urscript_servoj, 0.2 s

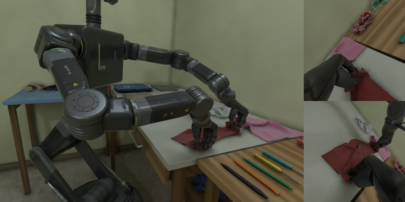R joints 58 28 -61 82 79 -64 -35, 515 -58 817, 0 0 -100, 25 97 0, 0, tips 14 38 125, 22 50 126, 2 49 126, -13 47 121, -28 49 109. L joints 86 21 -104 65 52 -62 82, 659 159 830, 0 0 -100, -93 -37 0, 2, tips 15 -33 125, 22 -50 126, 6 -50 126, -13 -47 122, -28 -88 110. Torso joints 280. Base. Camera 553 -667 1139, -34 90 -26, 93 36 4
servoj([1.0132, 0.4917, -1.0654, 1.4273, 1.3813, -1.1119, -0.6182]) # right
rq_move(255) # right
set_thumb([0.014, 0.038, 0.125]) # right
set_index([0.022, 0.050, 0.126]) # right
set_middle([0.002, 0.049, 0.126]) # right
set_ring([-0.013, 0.047, 0.121]) # right
set_little([-0.028, 0.049, 0.109]) # right
servoj([1.5028, 0.3678, -1.8160, 1.1341, 0.9147, -1.0747, 1.4333]) # left
rq_move(249) # left
set_thumb([0.015, -0.033, 0.125]) # left
set_index([0.022, -0.050, 0.126]) # left
set_middle([0.006, -0.050, 0.126]) # left
set_ring([-0.013, -0.047, 0.122]) # left
set_little([-0.028, -0.088, 0.110]) # left
set_torso([0.280])
set_base([0.000, 0.000, 0.0000])

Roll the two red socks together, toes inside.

servoj([1.0122, 0.4914, -1.0653, 1.4263, 1.3812, -1.1106, -0.6192]) # right
set_thumb([0.019, 0.073, 0.108]) # right
set_index([0.019, 0.030, 0.117]) # right
set_middle([0.005, 0.038, 0.120]) # right
set_ring([-0.013, 0.048, 0.122]) # right
rq_move(255) # left
set_thumb([0.019, -0.068, 0.108]) # left
set_index([0.018, -0.030, 0.116]) # left
set_middle([0.005, -0.040, 0.120]) # left
set_little([-0.027, -0.089, 0.109]) # left
set_base([0.000, 0.000, -0.0002])
